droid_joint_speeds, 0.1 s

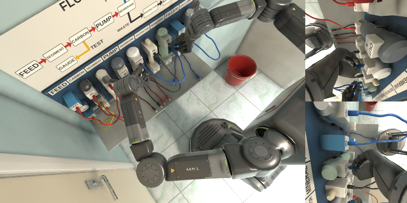R joints 96 12 -85 82 -104 83 19, 560 52 306, 63 56 -54, -20 -55 -81, 5, tips 14 37 123, 24 56 125, 5 58 125, -11 43 56, -22 42 51. L joints 71 57 -59 88 -79 67 -33, 570 241 303, 53 -83 -17, 8 -14 99, 5, tips 14 -38 124, 24 -58 126, 5 -57 126, -10 -43 56, -22 -41 51. Torso joints 378. Base. Camera 153 436 972, 35 -16 -92, -65 -75 -11

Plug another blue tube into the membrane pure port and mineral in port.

[0.02, 0.02, 0.01, 0.11, 0.01, 0.04, 0.08, 1.00, -0.039, -0.170, 0.090, 0.016, 0.106, 0.048, 0.008, 0.098, 0.060, 0.000, 0.000, 0.000, 0.000, 0.000, 0.000, -0.02, 0.06, 0.01, 0.11, 0.00, -0.02, 0.06, 1.00, -0.013, 0.097, 0.059, 0.011, -0.060, 0.020, 0.009, -0.057, 0.029, 0.002, 0.005, 0.025, 0.000, 0.000, 0.000, 0.000, 0.004, 0.000, -0.01]
